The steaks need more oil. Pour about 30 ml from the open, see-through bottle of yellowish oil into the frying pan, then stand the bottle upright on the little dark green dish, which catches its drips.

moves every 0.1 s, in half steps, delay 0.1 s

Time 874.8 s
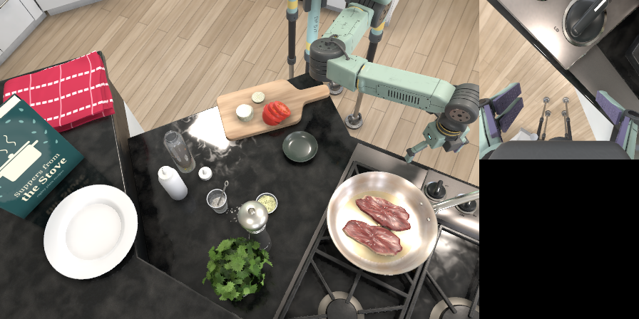C563 R608760373500600500404500473120e539719428

hold
R494498501
R486496503496502500500
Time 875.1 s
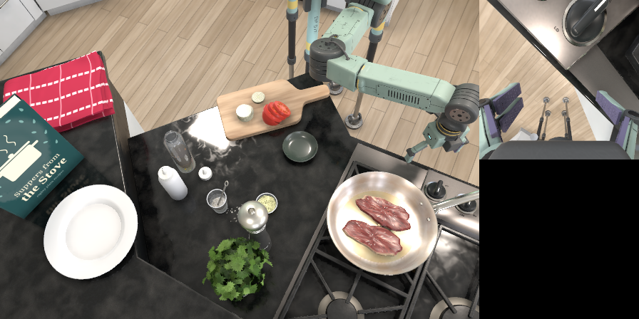C563 R608760373500600500404500473120e539719428

R470490503494504501500
R451486505490508503500
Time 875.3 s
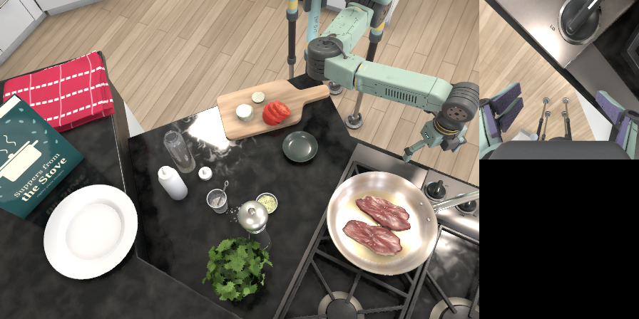C563 R605759374500600498403499474120e536718430

R433480507486510503500
R416474511484512502500
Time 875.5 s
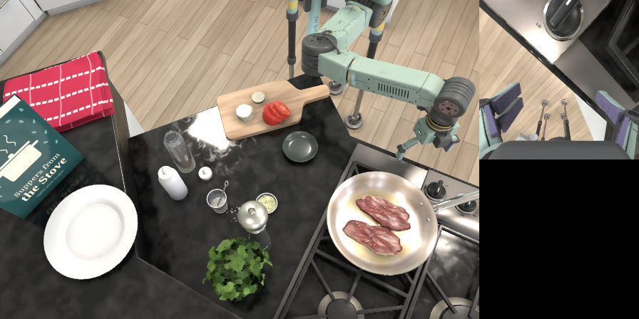C563 R600758374499600494403497477120e534718432

R404470512482512502500
R400470512479514504500
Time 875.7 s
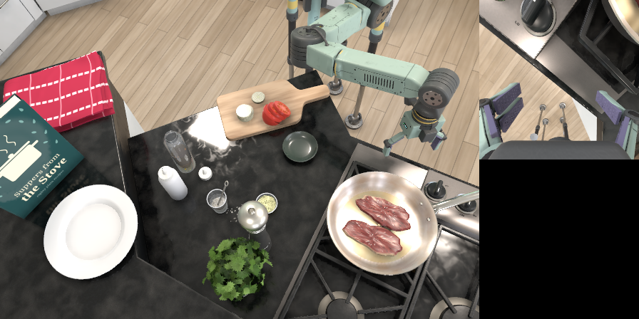C563 R590755375497599487402495482120e527717438

R398470512479514504500
R398468514481514504500
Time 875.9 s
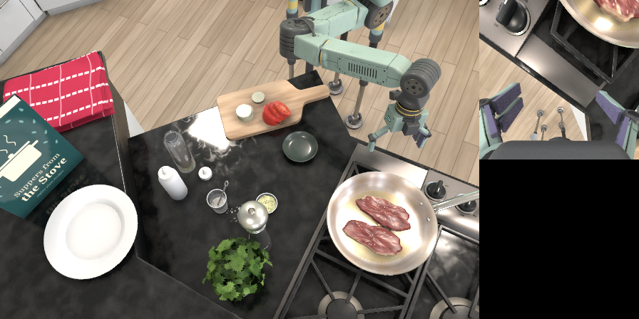C563 R580751377495598480401493487120e520716446

R398468514481514504500
R398470514479516504500
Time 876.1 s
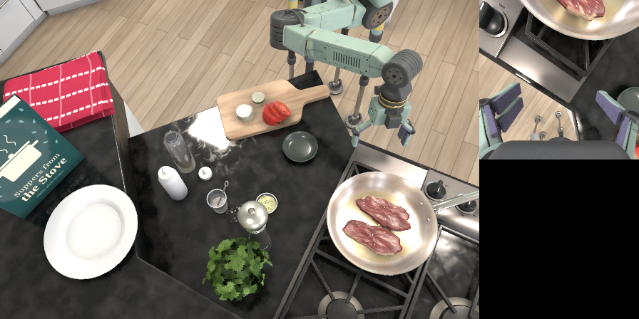C563 R569748378493596473401491493120e513715454

R396470511479516504500
R396470511479514504500
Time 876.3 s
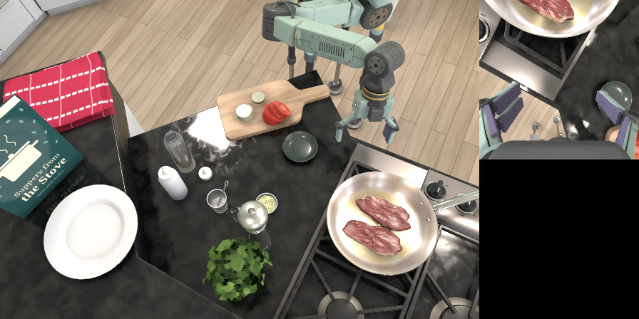C563 R558745380490593466401489500120e508715463

R398470512479514504500
R396470513479514504500
